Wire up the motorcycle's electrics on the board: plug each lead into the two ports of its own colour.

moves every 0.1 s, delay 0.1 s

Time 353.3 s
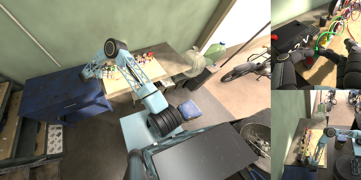C559 R415699433550549571583495445006t500483657i530594676m500512660r470594677e468590377

Rt500512494
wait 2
Rm500479487
hold
R501501500t500509495i500497501m500483489r500497501
R501503500t500507497i500498501m500486492r500498501
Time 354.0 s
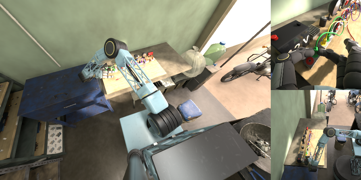C559 R415699433550549571583495445005t500484657i530594676m500512660r470594677e469590376

R501504501t500508496i500499500m500484491r500499500
R501504501t500510494i500501499m500481488r500501499
Rt500512493i500502499m500479486r500502499
Rt500514492m500476483
Rt500515491m500473481
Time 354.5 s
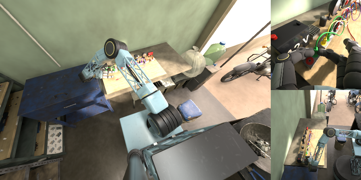C559 R415699433550549572583495445005t500484657i530593677m500512660r470593677e468590377

R500503500t500516490m500472480
R500505500
R501507500
R501508500
R501509500
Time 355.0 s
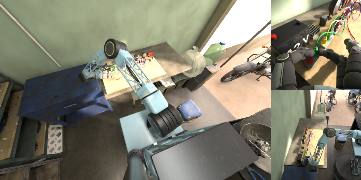C559 R415700433550549572583495445005t500484656i530594676m500512660r470594676e468591377

R501511500
R501512500
R501512501
R501512500
R501514500
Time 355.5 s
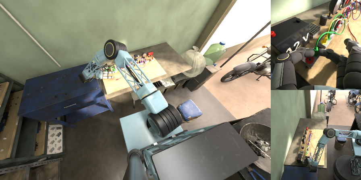C559 R415701433551549571583494445005t500484656i530594676m500513660r470595676e467592377

R501515501
R500501501500500500500
R501501501500500501500
hold
R501502501
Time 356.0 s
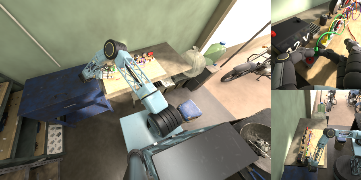C559 R415701433551549571583493445005t500484656i530594676m500513660r470594676e468592376

hold
hold
R501501501501500501500
R501500501t500512493m500478486
Rt500504498m500491496
R501500501t500499500m500499500
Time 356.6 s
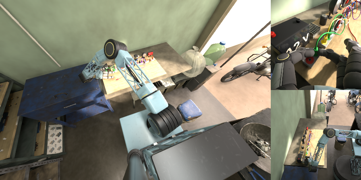C559 R415701433550549571583494445005t500484656i530594676m500513660r470595676e468591376

Rm500501500
Rt500499500
Rt500499500
Rt500497500m500502500
Rt500496500m500503500
Rt500496500
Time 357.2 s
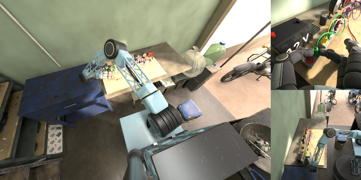C559 R415701433550549571583495445011t500481656i530594676m500515660r470595676e468591376

Rt500499500
Rt500501500
R500498499m500499500
R500494498t500501500i500502499m500501500r500501499
R499489496t500499501i500515492m500502500r500516492
R497483495500500501500i500520489r500521488
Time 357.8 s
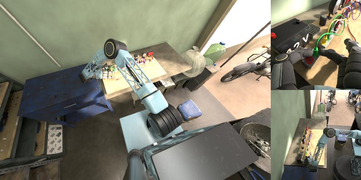C559 R415700432550549571583495445014t500480656i530595676m500517660r470595676e468590376

R497473494498500502500t500498501i500518490m500503500r500519488
R500465494496501504500t500498501i500515490r500514490
R505456494494503509500i500511491r500511491
R509453493491504512500i500508493
R517457491488505515500r500504496e552458507
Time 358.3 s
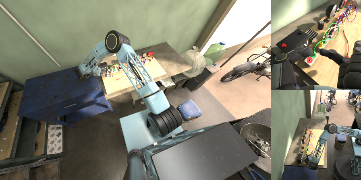C559 R415684429547556568583498444019t500478658i530619662m500521660r470620661e476577375

R523466489486506517500e560462508
R530480486484508519500e559458499
R535494481483509520500i500501499e554453488
R538509479482510520500r500501500e549457484
R540522479480510519500e544466486
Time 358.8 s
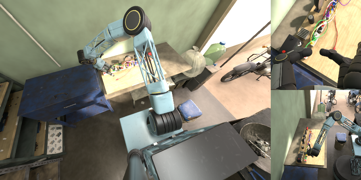C559 R428670421531583546574509433020t500477658i530624657m500521660r470624657e504553374

R537530482480511518500e542481495
R532532485480511517500e547501509
R526531488481510516500
R521527492482509514500
R514520495486507511500
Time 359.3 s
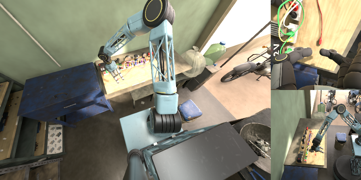C559 R445685411506599511557506418020t500477658i530625657m500521660r470625657e528546374

R507513498490504507500
R503506498494502504500
hold
hold
hold
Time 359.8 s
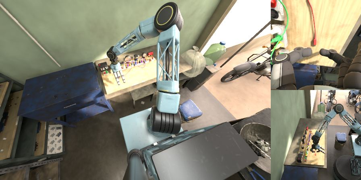C559 R449691409495600495550499413020t500477658i530625657m500521660r470625657e541554380

R500501501
R500502500498500503500
R500505500496500506500
R501511501493500512500
R501517502491500516500
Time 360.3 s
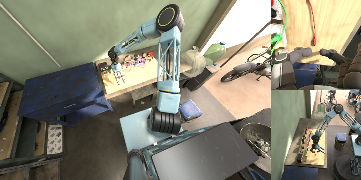C559 R449692409490599492550498413020t500477658i530625657m500521660r470625657e544557382

R502522502490500517500
R500525501491500517500e542551516
R500525501493500512500e528541512
R500522500496500507500e516531509
R500517500498500504500e508519505
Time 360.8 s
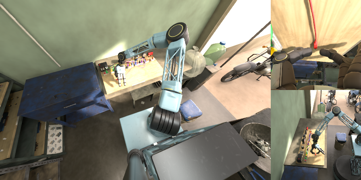C559 R448704409464591477551498414020t500477658i530625657m500521660r470625657e564580390

R500512500e502510503
R500508500e500506502
R501507499
hold
Rt500499501i500497503
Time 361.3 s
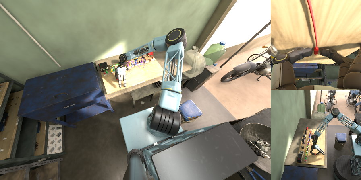C559 R448709409462589474550496414020t500478657i530627654m500521660r470625657e566586392

Ri500497504
Ri500496504
Rt500500501m500498500
Rt500504501i500497503m500495500
Ri500498502m500495500
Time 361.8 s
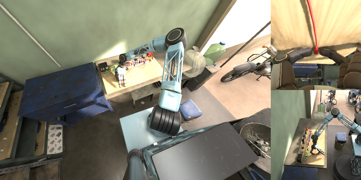C559 R448709409463589474551496414020t500477657i530626655m500520660r470625657e565586392

Rm500495500
R502506498t500504500m500495500
Rm500495500
Rt500504500m500498500
Rt500501499m500496498
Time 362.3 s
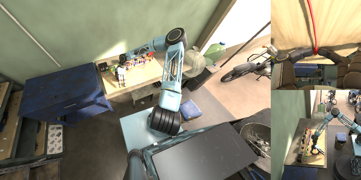C559 R448709409463589474550496414010t500481658i530628654m500514661r470625657e565586392

Rt500508496i500494506m500485491r500497503
Rt500514492i500490509m500475483r500493506
Rt500517490m500473480r500492506
R501501499i500491508r500492506
R500496499t500517491i500491508m500472480r500492506
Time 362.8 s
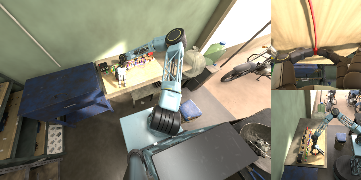C559 R448709409463589473551495414006t500483656i530627655m500512659r470618663e565586392

R500489499r500492505
R500484500i500493506r500492505
R500484500t500515492i500492506m500472481r500492505
R500487500t500512494i500492506m500477485r500492505
Rt500509496i500492506m500482489r500492505
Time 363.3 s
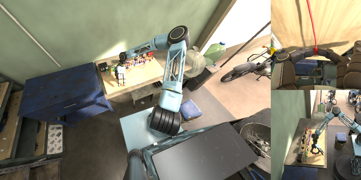C559 R448702409462589476551498414005t500483656i530616664m500512660r470606670e567582390

R500498500t500506497i500492505m500485491r500491504
Ri500492505r500492504
Ri500492505
Rt500507497i500492505r500496502
R500494500
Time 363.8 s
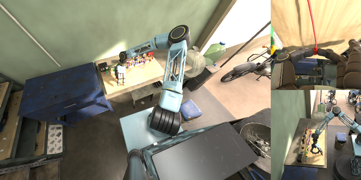C559 R448701409461589476551498414006t500483656i530605672m500512660r470595676e568581390

R499486500
R499472500r500500499
R498460501
R496450503
R493444504t500508497m500484490r500501500
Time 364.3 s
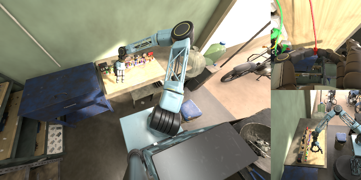C559 R447687409461589476551499414006t500482657i530600675m500512660r470593676e569575387

R489441505501499499500t500510496m500481488r500501500
R486441507504499498500t500512494m500478485e485465485
R482445508508498494500t500513493m500476483
R478450510513497491500t500515492m500473481
R474459511518495487500t500516491m500471478
